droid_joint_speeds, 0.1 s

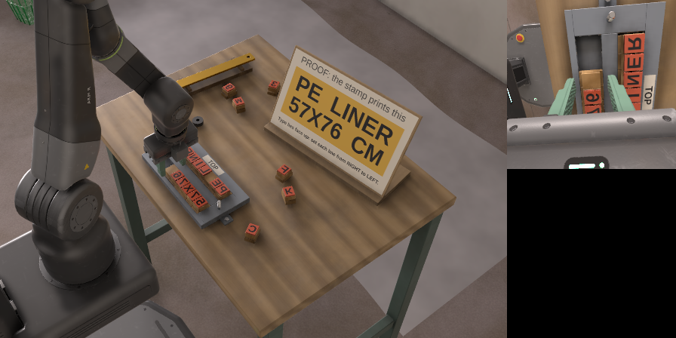R joints -23 27 123 20 27 -86, 335 86 46, 0 17 -99, 100 2 1, 44. Torso joints 429. Base. Camera -72 -790 1114, 39 53 -75, 81 -59 0

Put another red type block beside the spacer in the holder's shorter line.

[0.46, -0.21, -0.04, -0.35, 0.35, -0.45, 0.60, 0.000, 0.000, 0.000, 0.00]
